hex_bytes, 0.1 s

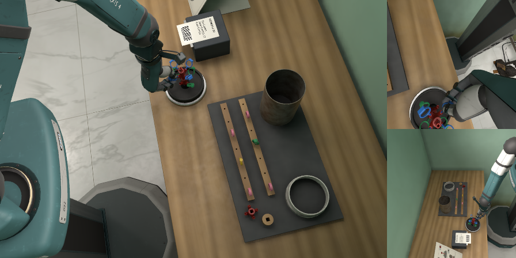R -128 839 471, 44 81 40, -59 59 -55, 0, tips 15 40 124, 24 52 125, 6 51 125. Base. Camera 945, -8 93 36, 100 8 0

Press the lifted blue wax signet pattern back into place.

8027F6813800800800FFF800800800800800800800800800800800800
